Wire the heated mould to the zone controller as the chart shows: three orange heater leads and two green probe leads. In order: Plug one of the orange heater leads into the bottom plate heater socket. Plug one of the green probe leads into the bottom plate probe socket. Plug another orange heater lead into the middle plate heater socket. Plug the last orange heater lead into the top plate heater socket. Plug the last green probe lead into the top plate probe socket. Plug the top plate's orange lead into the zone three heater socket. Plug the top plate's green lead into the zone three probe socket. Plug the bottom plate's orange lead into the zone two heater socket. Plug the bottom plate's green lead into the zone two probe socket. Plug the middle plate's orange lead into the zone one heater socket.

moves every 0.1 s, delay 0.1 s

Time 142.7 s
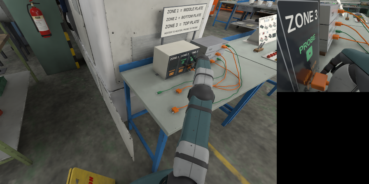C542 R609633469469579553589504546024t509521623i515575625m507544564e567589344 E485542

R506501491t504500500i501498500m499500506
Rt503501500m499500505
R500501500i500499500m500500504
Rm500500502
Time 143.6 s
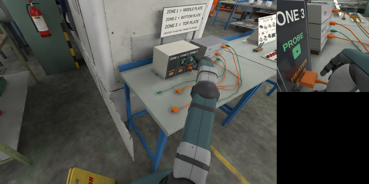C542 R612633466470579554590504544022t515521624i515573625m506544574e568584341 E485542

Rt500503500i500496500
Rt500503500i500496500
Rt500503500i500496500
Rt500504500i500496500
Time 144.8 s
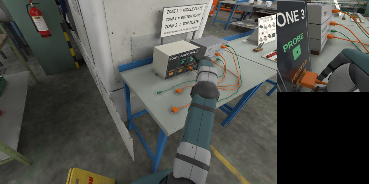C542 R612633466470579554590504544008t515528624i516558626m506544574e567584342 E485542

R494500506t501507499i501493498m500500499
R492500509t501513497i502488495m500500497
R490500510501499500500t502517495i503484493
R488500511501498500500t502512496m500500497
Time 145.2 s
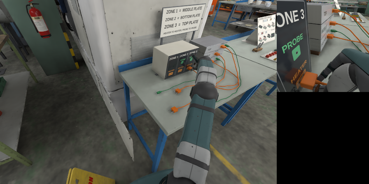C542 R611633467470579553589504545002t514533624i516557626m506544572e567586343 E485542

R487500513t502514496i503484494m500500497
R487500513m500500497
Rm500500497
Ri503484494m500500497
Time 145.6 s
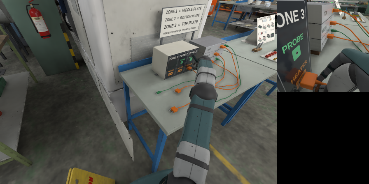C542 R611633468469579552589505545002t514533624i516555625m506544569e567587344 E485542

hold
Rt502515496m500500497
R485500515
R485500517m500500497
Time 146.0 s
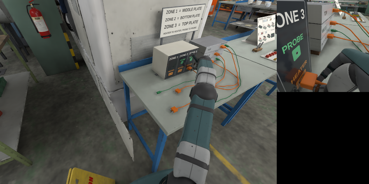C542 R611633467470580552589505545001t514533624i516555625m506544565e567587344 E485542

R487502516502498499500
R487502516502498499500t502516495i503484494m500501498
R485501515
R483501514
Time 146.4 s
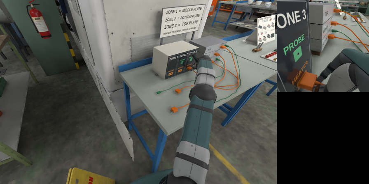C542 R611633468469580552589505545002t514531625i516553625m506545563e568589345 E485542

R484501514t503518494i503484494
R485501515
hold
hold
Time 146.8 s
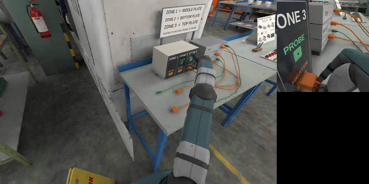C542 R611633468469580552589505545002t514532625i516553625m506545562e567589345 E485542

hold
R489501507502499499500t502516495i502487495m500499501
R493501499502500499500t501504498i500502499m500501503
R494501498t501490500i499517500m500499509
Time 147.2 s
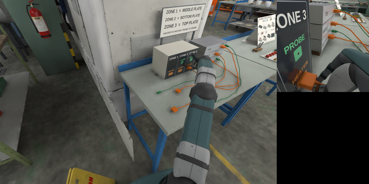C542 R611633467470580553589504545001t514534624i516553626m506545563e567588343 E485542

R496499499t500482501i499522500m500499507
R501490496500501500500t500483501i499521499
R507479489i500515499m500500502
R510470476499499496500t500497500i500503500m500499504
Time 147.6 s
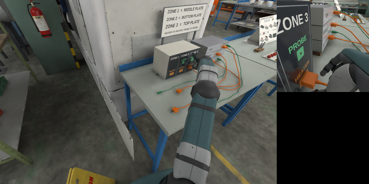C542 R612631465471579553590503544026t515519624i515577625m506544570e567583341 E485542

R509469465497495491500i500498501
R503482454493488483500m500500502
R498497447490482477500i500498500
R494505443488478473500
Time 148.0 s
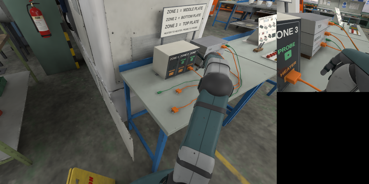C542 R615622449480586546584491554028t515517624i515577626m506543574e566567331 E485542

R491507442487477472500
R490508441486477471500
R489509442486477471500
R488509442486477472500
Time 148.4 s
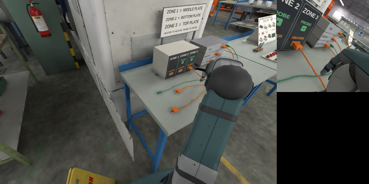C542 R613625424506596528554474580027t515517624i515576625m506544574e560550315 E485542

R486509443486478472500
R485509443486478472500
R485510444485478472500
R484511444485478472500
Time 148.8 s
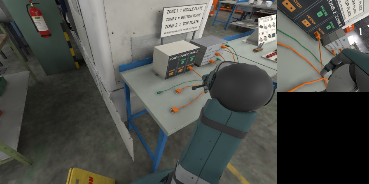C542 R608628400538591517515476596027t515517624i515576625m506544574e552541299 E485542

R484511445485478472500
R484510449486480474500
R486508457488483478500
R492505474493490487500
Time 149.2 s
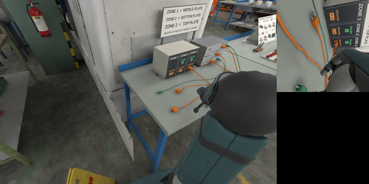C542 R603632379565574517480496598027t515517624i515576625m506544574e544536284 E485542

hold
R501501500499500500500
hold
R500500500
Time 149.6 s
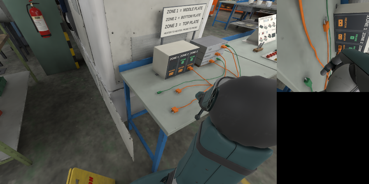C542 R601632374570569517475501597027t515517624i515576625m506544574e542535280 E485542

hold
hold
R501501500
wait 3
R501502502t500505500i500495500
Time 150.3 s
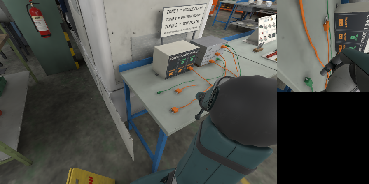C542 R602633374570569517475502597027t515517624i515576625m506544574e542535280 E485542

R503505505
R506509508t500505500
R509511510t500504499i500496499
R511512509500501500500t501500500i500499500
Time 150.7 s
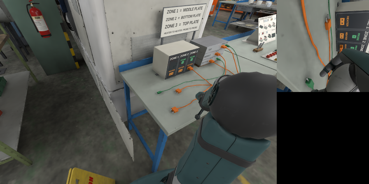C542 R603635376570569517475502597020t515522624i515571625m506544574e544536283 E485542

R512513506500502500500t501505499i501494499m500500499
R511512503500502500500t501510498i501489498m500500497
R510510502t500499500i500501500m500500501
R506505501500501500500
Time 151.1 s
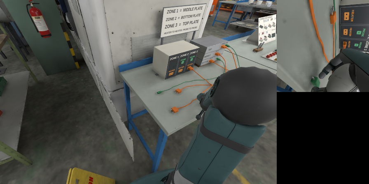C542 R608640379570570515477502597009t516529623i516563624m506544572e548537290 E485542

R502502500m500500502
Ri499504501
Ri499503501
Rt500505501i500498501
Rt500505500i500496500
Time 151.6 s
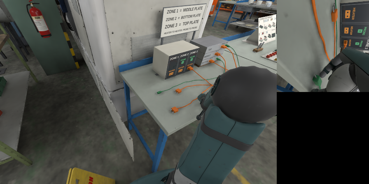C542 R609641379570569515478502597018t515523624i515570625m506544575e549538291 E485542

Rt500505500i501494500
Rt500505500i501493500
Ri501494500
Rt500504500i501493500
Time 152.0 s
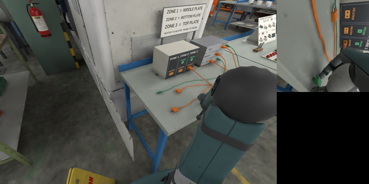C542 R609641379570569515478501597009t515530624i515565626m506543574e549538291 E485542

Rt500505500i501492499
Rt500505500i501492499
Rt500505500i501492499
Rt500503498i501494498m500500499
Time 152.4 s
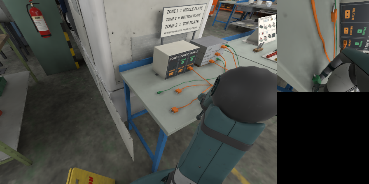C542 R609641379570569515478501597003t515534625i515560626m506543574e549538291 E485542

Rt501506498i502491497m500500497
hold
Rt500507498i501491497m500500497
Rm500500497
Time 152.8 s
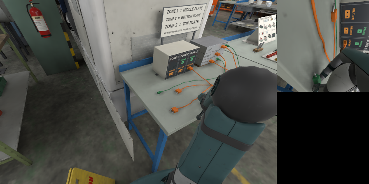C542 R609641379570569515478501597002t516534624i516559626m506544572e549538291 E485542

Rm500500497
hold
Rm500500497
R501501500500501501500
R503500505499503506500m500500497
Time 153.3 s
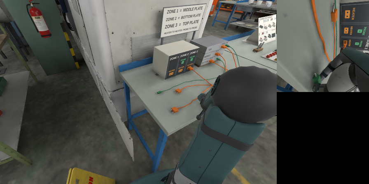C542 R609641379570569515478501597002t515534624i516559626m507544568e549538291 E485542

R506500511497506511500
R508499516497509515500t500506498i501493498m500501498
R508499518498511517500i501495499m500501500
R509500519499514518500i501495499
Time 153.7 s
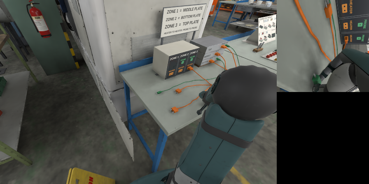C542 R611641383562578508485501599002t515533624i516557625m507544565e551539294 E485542

R510500519499516519500t501508498i501494498
R511500520500519520500
R511501521502521520500m500500499
R511501521504524520500
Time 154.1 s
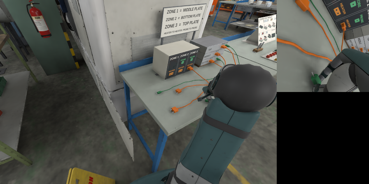C542 R614640390539592496507502600003t515533624i516556625m507545566e555542300 E485542

R512501520506527520500
R513501520508530520500
R512501519510531520500
R511502518512531519500
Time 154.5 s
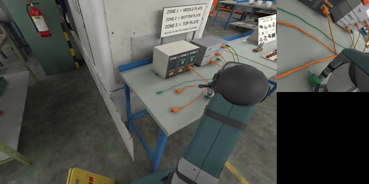C542 R617640398509599494542501591003t516533624i516556625m507545565e561547308 E485542

R511502518515531517500
R510502517516530515500
R510502517518528514500
R509502516519525512500
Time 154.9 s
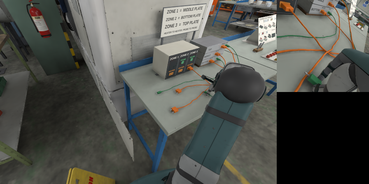C542 R620640406485598515576502565003t515533624i516557625m507545565e564550311 E485542

R509503515519522510500
R508503515519519509500
R508504516520517507500
R507504515520514506500
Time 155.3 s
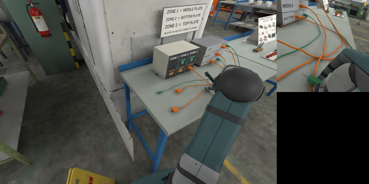C542 R624640414480587545593502538003t515533624i516557625m507545565e566552313 E485542

R506504514519512505500t500508498i501493498
R506504514518510504500
R506504514517508503500
R506504513517507503500
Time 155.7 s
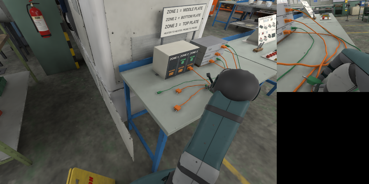C542 R626641421483570569598502521002t516533624i516557625m507545565e567554316 E485542

R505504512515505502500
R503502507509503501500
R501501503504501500500
hold
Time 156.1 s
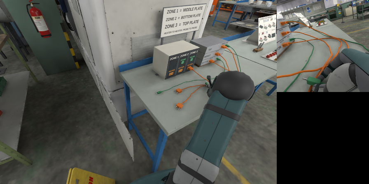C542 R628641425487555582599502514002t516533624i516557625m507545565e569558320 E485542

hold
Rt500509497i501491497
R500499501t501514496i502487496
R500492503i502487495m500500499
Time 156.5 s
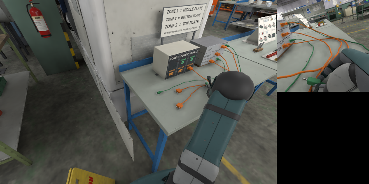C542 R628641426487555583599502514002t516533624i516557625m507545565e569558320 E485542

R499482506t501510497i502491497m500500498
R497474508500499500500t500507498i501494498m500500499
R495471511499498500500
R492467521496495497500m500500501
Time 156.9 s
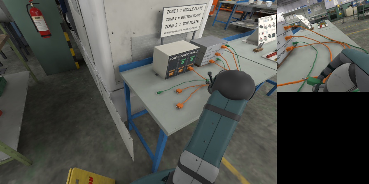C542 R627634428486555583599502515002t515533624i516557626m507545563e568556318 E485542

R489467533492491494500
R486472542489488492500
R485479545488487492500t501508498i501492497
R484483545488486491500t501510498i502490497
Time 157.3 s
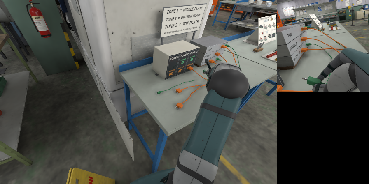C542 R622622442481565573596496528002t515534624i516557626m507545564e566557321 E485542

R484484544488486491500t501511497i502489496m500500499
R485486540490487492500t501512496i502488496
R488488533492490493500t501513496i502487495
R493492520496494496500t501514496i502486495
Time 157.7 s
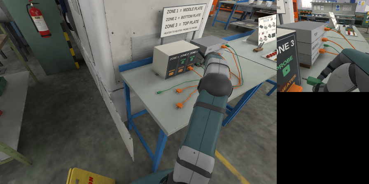C542 R616616458477579557588491547002t515534624i516557626m507545563e566568331 E485542

hold
Rt501510497i501490497m500500499
R499499500t501506498i501494498
Ri501493498m500500501
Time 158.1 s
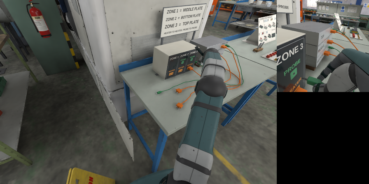C542 R615615461477581555586490550002t515534625i516557626m507545563e567573336 E485542

hold
Rt501507498m500499502
R499499500
hold
hold
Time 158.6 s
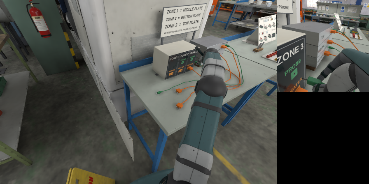C542 R615615461477581555586490550002t515533624i516557626m507544565e566573335 E485542

hold
R499500502500501503500
R497500504499503506500
R496500505499504507500
R496500505499504507500
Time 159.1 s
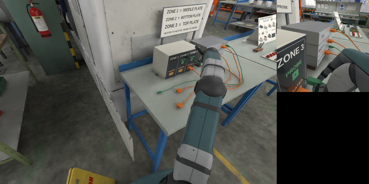C542 R614615462475580555587494548002t515533624i516557626m507544565e567575336 E485542

R496499506
R496500508500500502500
R498502509
R499503509
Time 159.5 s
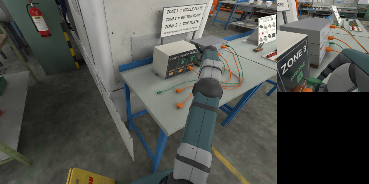C542 R612614465472579555589500545002t515533624i516557626m507544565e567579339 E485542

R499501507
R498498505
hold
Rt502508498i502492497
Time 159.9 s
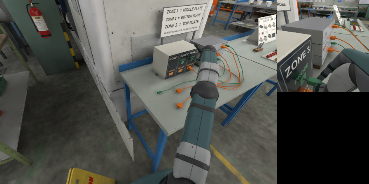C542 R612615467471579555589500546002t514534624i516557626m507544565e567585342 E485542

Rt502510498i501490497m500501499
Rt503511497i502489496
R497500501500499500500t503514496i503486495
R497500503t504521492i504479490
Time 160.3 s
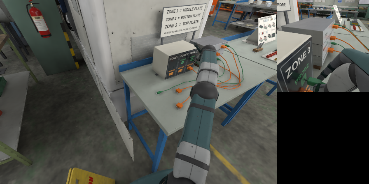C542 R612615468471578555589500546002t514534624i516557626m507545564e567585342 E485542

R496500504t504523491i504476489
R497500504t503523491m500500499
R496500504
R495500504500499500500
